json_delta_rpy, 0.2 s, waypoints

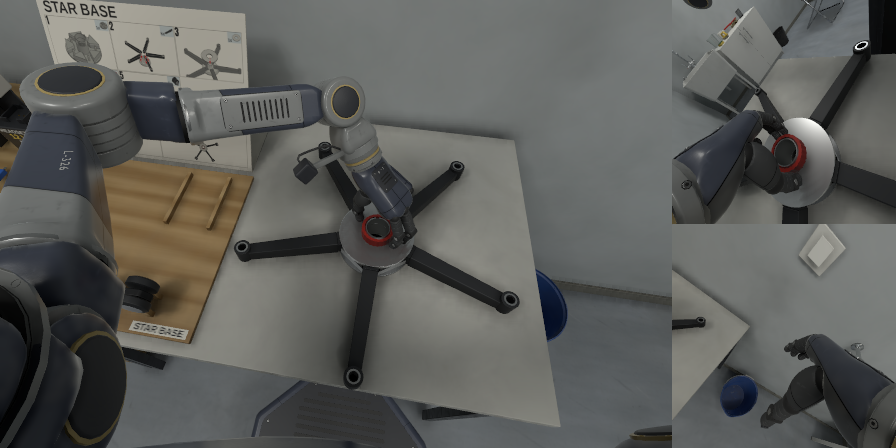R 463 -427 314, 0 0 -100, 100 0 0, 96, tips 15 -12 123, 21 106 124, 4 106 125, -13 107 122, -28 104 102. L 422 -16 55, 0 1 -100, 50 87 1, 64, tips 15 -7 124, 24 -87 125, 6 -86 125, -10 -40 66, -21 -39 60. Base. Head 9 58. Camera 102 9 572, 52 8 -85, 16 -99 0

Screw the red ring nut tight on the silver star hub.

{"right": {"position": {"x": 0.0, "y": -0.2, "z": -0.4}, "rotation": {"roll": -0.1, "pitch": 0.0, "yaw": 0.0}}, "left": {"position": {"x": -0.6, "y": -0.2, "z": -0.6}, "rotation": {"roll": -0.4, "pitch": 0.1, "yaw": 24.5}, "thumb": {"thumb_x": -0.1, "thumb_y": -0.2, "thumb_z": 0.0}, "index": {"index_x": 0.1, "index_y": -0.1, "index_z": 0.0}, "middle": {"middle_x": 0.0, "middle_y": -0.3, "middle_z": 0.0}, "ring": {"ring_x": 0.0, "ring_y": -0.5, "ring_z": 0.0}, "little": {"little_x": -0.1, "little_y": 0.6, "little_z": 0.0}}}
